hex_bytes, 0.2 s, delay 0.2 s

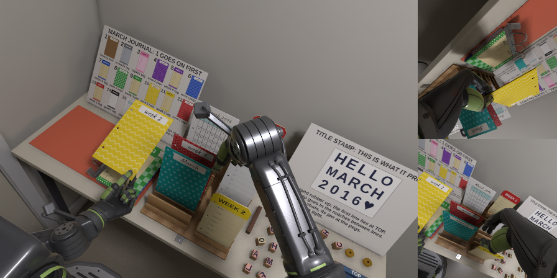R 125 521 349, -23 97 -7, 44 17 88, 16, tips 15 31 124, 23 62 125, 6 62 125, -10 40 66, -21 39 59. L -92 695 396, 44 -35 83, -21 -94 -28, 0, tips 15 -39 123, 24 -49 125, 6 -51 124, -10 -43 56, -22 -42 51. Base. Camera 824, 15 77 62, 98 -19 0

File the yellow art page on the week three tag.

6857CB8F77C07947F3D5F8008008008008008008008008008008008008008008007F075C7BF99282D76EFFF800800800800800800800800800800800800800800800800800800
